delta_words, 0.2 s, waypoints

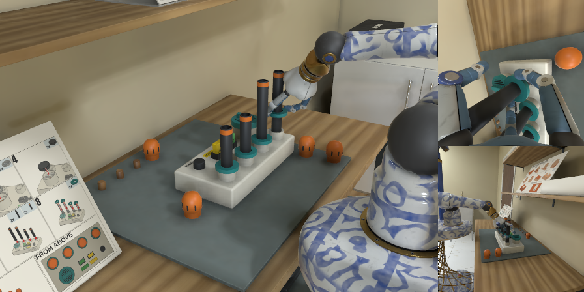R 164 460 1167, -34 76 55, 13 62 -78, 65, tips 0 -51 147, 15 7 147, -48 26 147. Base. Camera 1433, -1 45 89, 100 2 0

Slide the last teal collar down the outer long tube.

R down 40 tipaway 0 close 15t500500500i490502496m511495499 B500501500
